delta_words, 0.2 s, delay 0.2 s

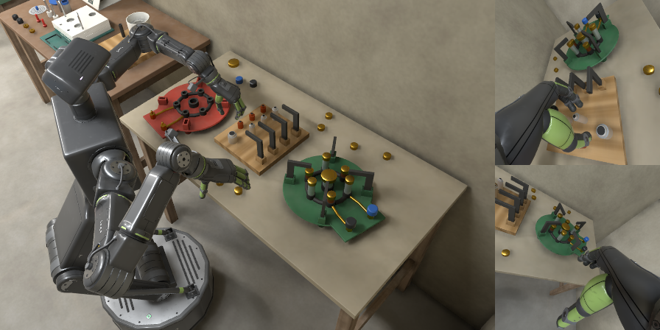R -120 928 720, 0 100 1, 92 -1 40, 96, tips 15 -12 123, 21 106 124, 4 106 125, -13 107 122, -28 104 102. L -126 1083 1182, 0 100 0, -94 0 34, 45, tips 15 -16 125, 24 -75 126, 6 -76 125, -10 -40 66, -22 -40 60. Base. Camera 2082, -4 76 65, 100 6 0

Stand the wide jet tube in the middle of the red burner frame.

R right 0 L right 2 down 74 away 6 cw 3 tipright 1 close 11t500494499i500503499m500503499r500499499l501500499 B500500500
